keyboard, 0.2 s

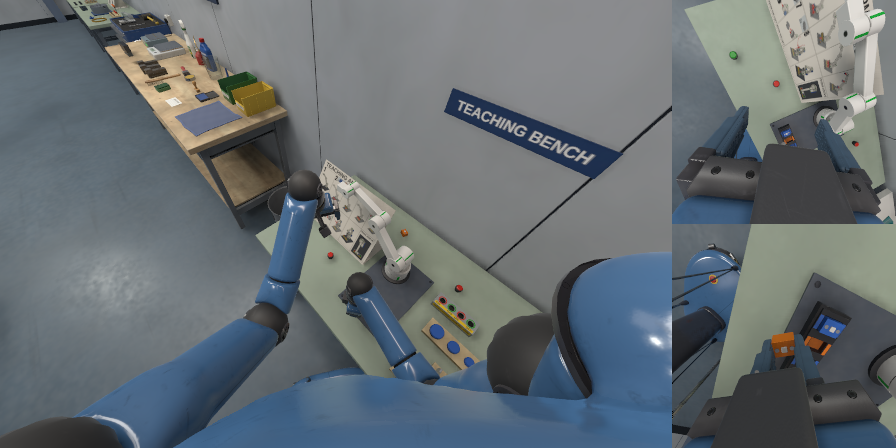R 69 883 274, 0 100 0, 25 0 97, 29. L -46 586 464, 11 94 33, 97 -17 16, 94. Base. Camera 1748, 0 80 60, 100 0 0

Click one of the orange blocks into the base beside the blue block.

R> d12 r5 w12 e9 x29
